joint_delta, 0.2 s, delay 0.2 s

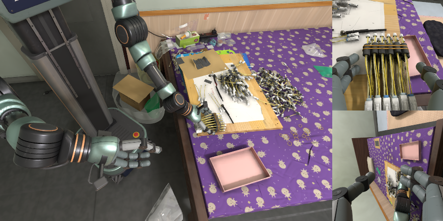R joints -1 7 110 48 -64 135, 549 -122 964, 61 61 -50, -36 -34 -87, 44, tips 0 -31 145, 12 31 146, -12 30 146. L joints 18 -9 36 102 37 10, 583 252 683, 61 47 -64, 64 -77 4, 103, tips 0 61 146, 12 -59 147, -12 -59 147. Torso joints 779. Camera 683 -233 1390, -35 47 -81, 79 61 1

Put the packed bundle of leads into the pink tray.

R500500500500500500501t500500500i500501500m500501500 L499500503506499494489t500492500i500507500m500507500
